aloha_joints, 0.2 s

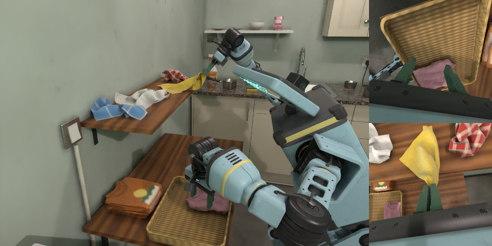R joints 158 32 -68 86 88 -107 49, 543 -183 1256, 61 6 -79, 9 -100 0, 4. L joints 142 76 -94 113 106 -92 100, 451 363 932, 5 -19 -98, 87 -48 13, 62. Torso joints 308. Base. Camera 321 1062 1491, 24 -90 -37, -97 -26 -1
[2.473, 1.320, -1.641, 1.980, 1.856, -1.600, 1.745, 0.56, 2.754, 0.564, -1.192, 1.499, 1.528, -1.869, 0.856, 0.03, 0.308, 0.000, 0.000, 0.000]

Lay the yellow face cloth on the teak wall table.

[2.480, 1.314, -1.629, 1.988, 1.856, -1.600, 1.732, 0.36, 2.754, 0.566, -1.191, 1.503, 1.529, -1.870, 0.857, 0.01, 0.308, 0.000, 0.000, 0.000]
